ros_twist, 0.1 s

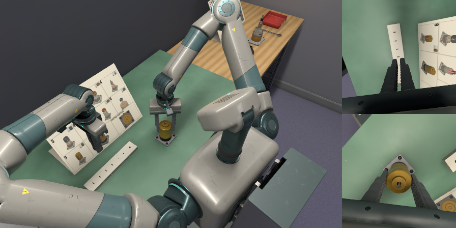R 406 -80 937, 0 0 -100, 65 76 0, 57. L 453 222 1037, 0 0 -100, 99 17 0, 7. Camera -106 389 1802, 48 -47 -74, -69 -72 1

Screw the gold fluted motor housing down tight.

right_twist: {linear: {x: 0.000, y: 0.000, z: 0.000}, angular: {x: 0.01, y: 0.00, z: -1.33}}
right_gripper: {position: 0.047}
left_twist: {linear: {x: 0.000, y: 0.000, z: 0.000}, angular: {x: 0.00, y: 0.00, z: 0.00}}
left_gripper: {position: 0.009}
